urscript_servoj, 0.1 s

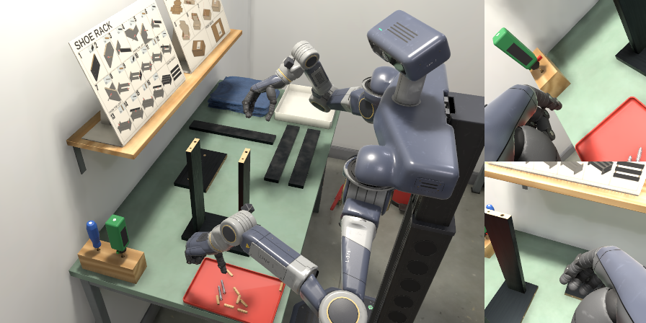R joints 45 70 -42 118 70 -99 64, 443 -117 371, 0 50 -87, 100 -1 -1, 50, tips 15 14 125, 21 79 125, 4 79 126, -12 80 122, -28 82 109. L joints 84 71 -92 110 61 -58 17, 462 319 153, 0 0 -100, -98 18 0, 72, tips 15 12 123, 15 -106 124, 6 -43 76, -10 -40 69, -22 -39 62. Torso joints 608. Base. Camera 138 1000 1093, 24 -75 -62, -95 -31 0
servoj([0.7779, 1.2228, -0.7300, 2.0603, 1.2153, -1.7309, 1.1164]) # right
rq_move(122) # right
set_thumb([0.015, 0.014, 0.125]) # right
set_index([0.021, 0.079, 0.125]) # right
set_middle([0.004, 0.079, 0.126]) # right
set_ring([-0.012, 0.080, 0.122]) # right
set_little([-0.028, 0.082, 0.109]) # right
servoj([1.4747, 1.2423, -1.6077, 1.9119, 1.0687, -1.0201, 0.2907]) # left
rq_move(65) # left
set_thumb([0.015, 0.012, 0.123]) # left
set_index([0.015, -0.106, 0.124]) # left
set_middle([0.006, -0.043, 0.076]) # left
set_ring([-0.010, -0.040, 0.069]) # left
set_little([-0.022, -0.039, 0.062]) # left
set_torso([0.608])
set_base([0.000, 0.000, 0.0000])

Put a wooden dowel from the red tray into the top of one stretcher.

servoj([0.7776, 1.2234, -0.7297, 2.0604, 1.2157, -1.7314, 1.1172]) # right
set_thumb([0.016, 0.014, 0.125]) # right
set_ring([-0.013, 0.079, 0.121]) # right
servoj([1.4993, 1.2082, -1.6247, 1.9147, 1.0321, -1.0132, 0.3343]) # left
rq_move(102) # left
set_thumb([0.015, 0.001, 0.125]) # left
set_index([0.015, -0.095, 0.126]) # left
set_middle([0.006, -0.044, 0.074]) # left
set_ring([-0.010, -0.040, 0.067]) # left
set_little([-0.021, -0.039, 0.059]) # left
set_base([0.000, 0.000, 0.0002])
